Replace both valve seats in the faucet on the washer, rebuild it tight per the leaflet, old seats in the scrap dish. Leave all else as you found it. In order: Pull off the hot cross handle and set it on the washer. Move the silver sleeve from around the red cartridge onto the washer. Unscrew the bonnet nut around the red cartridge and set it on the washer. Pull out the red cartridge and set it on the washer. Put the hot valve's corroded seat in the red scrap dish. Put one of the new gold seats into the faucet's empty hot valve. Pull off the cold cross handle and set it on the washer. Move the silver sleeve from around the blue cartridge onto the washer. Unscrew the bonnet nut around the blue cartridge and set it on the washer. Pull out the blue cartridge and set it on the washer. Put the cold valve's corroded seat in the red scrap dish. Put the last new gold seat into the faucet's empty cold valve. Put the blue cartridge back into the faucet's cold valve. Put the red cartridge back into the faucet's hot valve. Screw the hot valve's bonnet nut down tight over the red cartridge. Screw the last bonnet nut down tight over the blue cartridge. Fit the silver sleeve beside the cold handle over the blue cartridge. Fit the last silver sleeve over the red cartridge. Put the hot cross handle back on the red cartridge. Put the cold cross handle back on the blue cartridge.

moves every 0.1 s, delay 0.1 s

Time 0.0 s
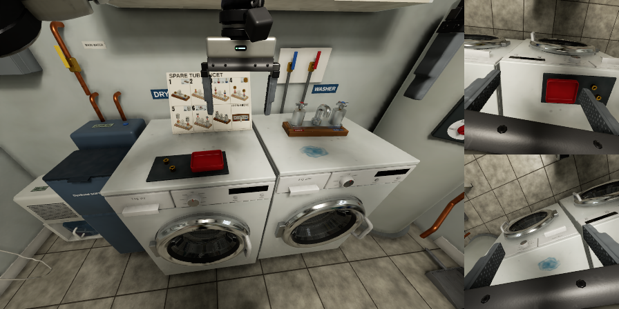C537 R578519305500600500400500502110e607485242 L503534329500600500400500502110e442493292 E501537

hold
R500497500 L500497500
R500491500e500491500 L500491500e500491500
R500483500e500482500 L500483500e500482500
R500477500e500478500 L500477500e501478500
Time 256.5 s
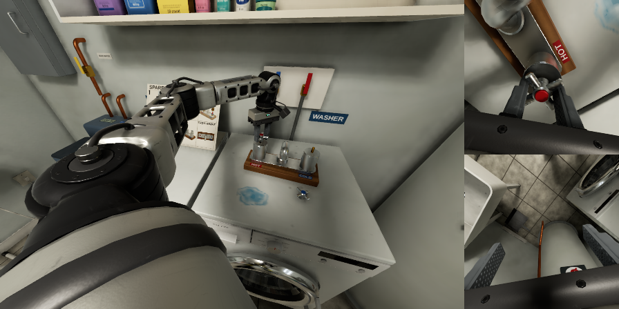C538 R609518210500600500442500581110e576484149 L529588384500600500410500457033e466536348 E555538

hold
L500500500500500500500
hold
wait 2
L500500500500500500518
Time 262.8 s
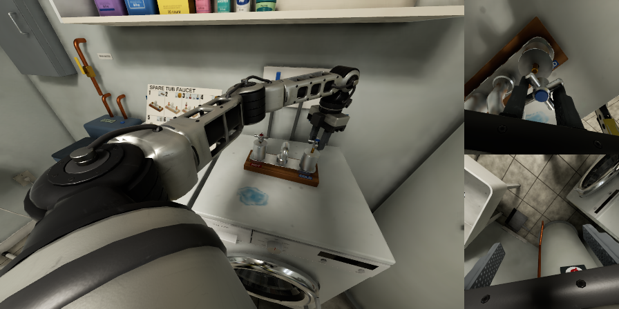C538 R609519210500600500442500581110e576484149 L574581365500600499533499406034e508533337 E555538

hold
hold
hold
L500507500
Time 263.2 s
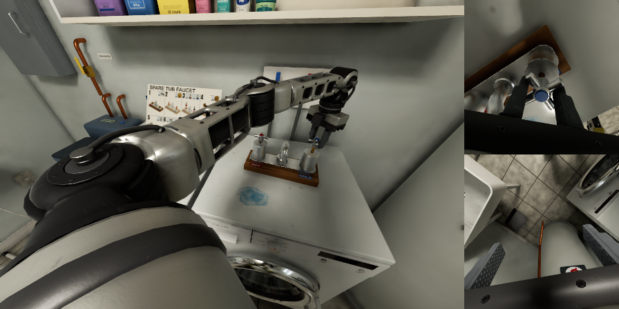C538 R609519210500600500442500581110e576484149 L575582367500600499542500409034e512533335 E555538

L500514500
L499514500
L500510500
hold
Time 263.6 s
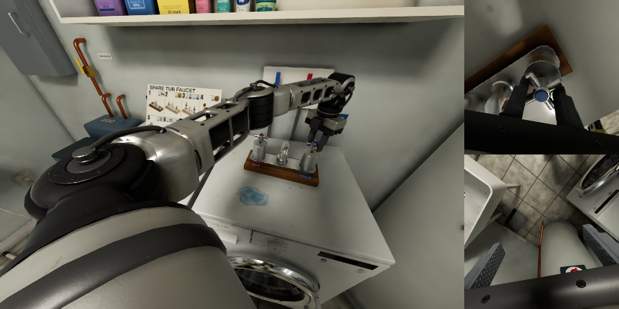C538 R609519210500600500442500581110e576484149 L575586367500600500542500409034e511535335 E555538

hold
hold
hold
L500505500
L500510500
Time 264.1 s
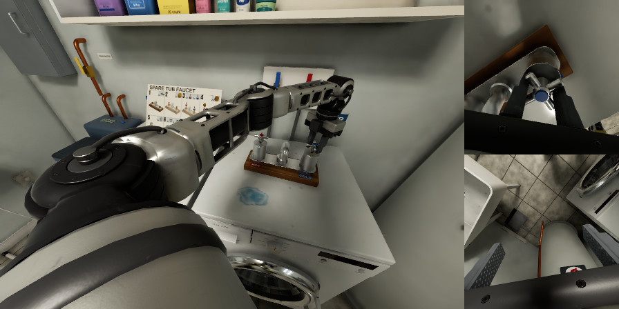C538 R609519210500600500442500581110e576484149 L575588367500600500542500409034e511536335 E555538

L500513500
L500516500500500500500
hold
hold
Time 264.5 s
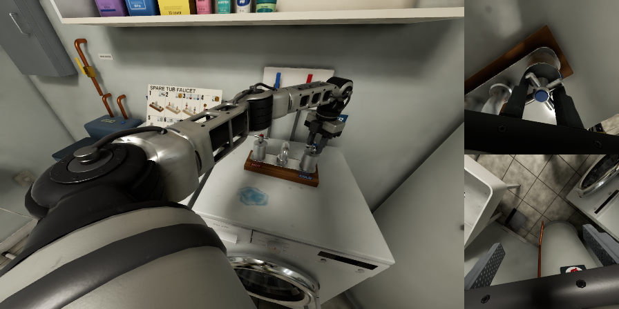C538 R609519210500600500442500581110e576484150 L576588368501600500542500409034e511537336 E555538

L499506500
L499499500
L499497500
hold
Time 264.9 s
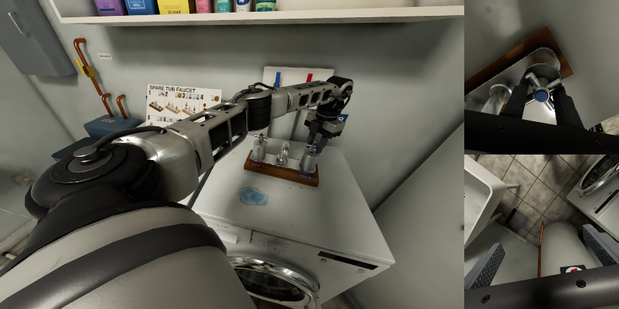C538 R609519210500600500442500581110e576484149 L575588367500600500542500409034e510536335 E555538

hold
hold
L500499500500500500500
hold
hold
hold
L500500500
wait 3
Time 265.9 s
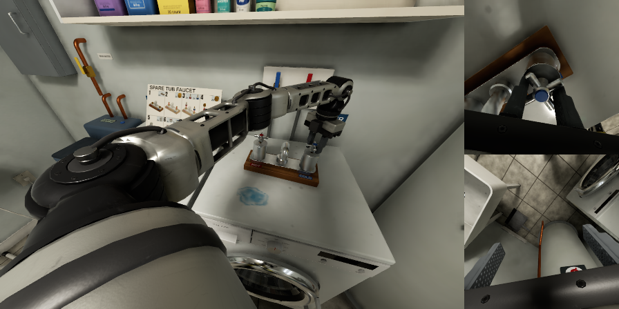C538 R609519210500600500442500581110e576484149 L576588367501600500542500409034e511536335 E555538

L500500500500500500518
hold
hold
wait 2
L500493500
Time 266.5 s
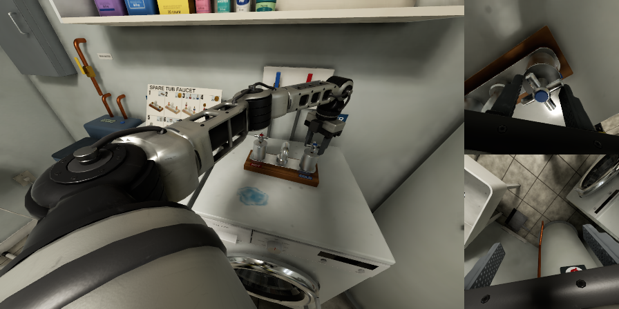C538 R609519210500600500442500581110e576484149 L576588367501600500542500409052e511536335 E555538

L499483499500500501500
L496475493
L490473484500500500538
L482474474
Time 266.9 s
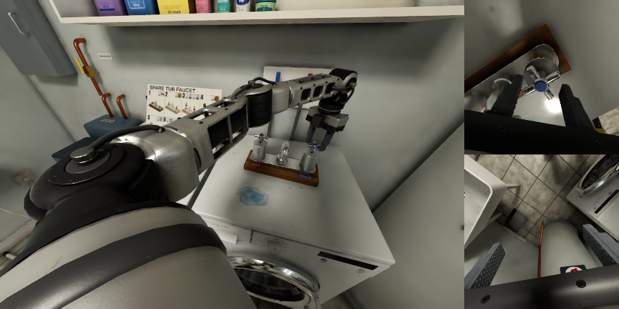C538 R609519210500600500442500581110e576484149 L575581366500600500542500409052e510533336 E555538

L476476465
L474479461
L473483460
L477489466
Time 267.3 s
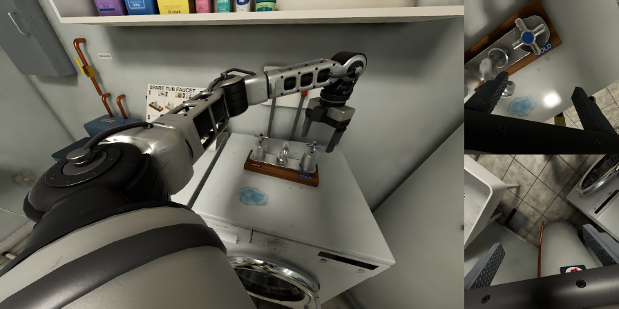C538 R609519210500600500442500581110e576484149 L566571352500600501542500409090e495531343 E555538

L484496476
L492499486
hold
hold
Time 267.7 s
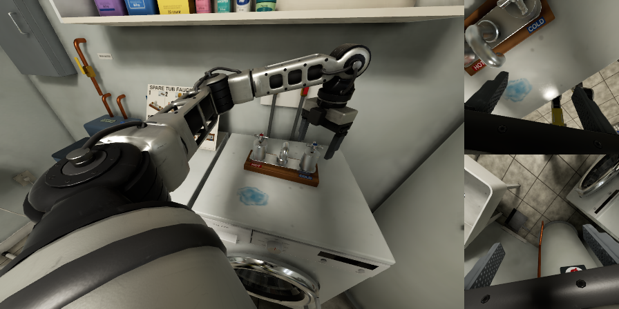C538 R609519210500600500442500581110e576484149 L558568341500600500542500409090e488531346 E555538

L500501500
hold
hold
hold
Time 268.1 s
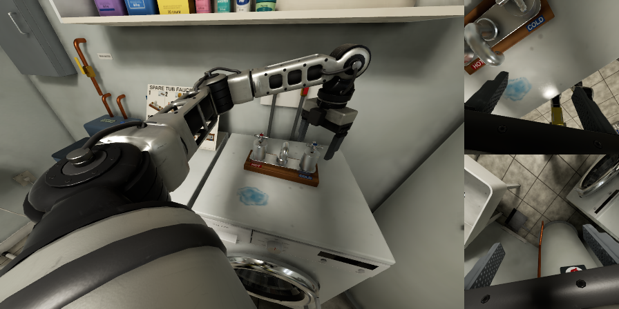C538 R609519210500600500442500581110e576484149 L558568341500600500542500409090e488531346 E555538

hold
hold
hold
hold
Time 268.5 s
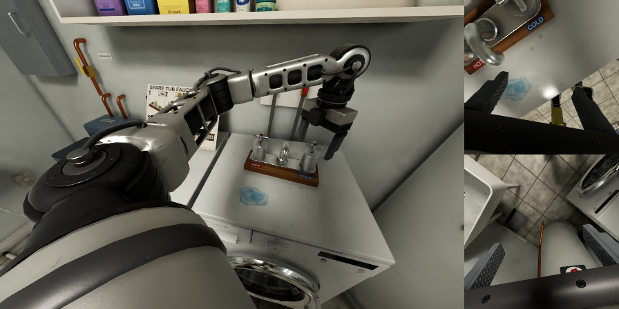C538 R609519210500600500442500581110e576484149 L558568341500600500542500409090e488531346 E555538

hold
hold
hold
hold
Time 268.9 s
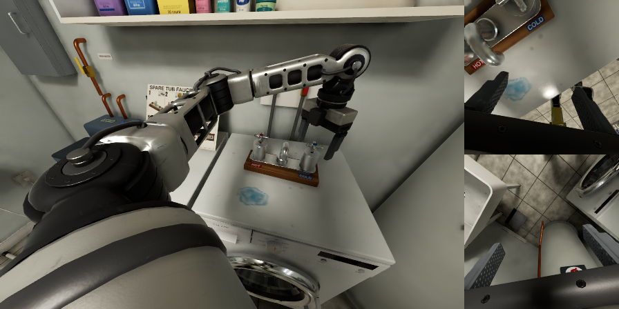C538 R609519210500600500442500581110e576484149 L558568341500600500542500409090e488531346 E555538

done
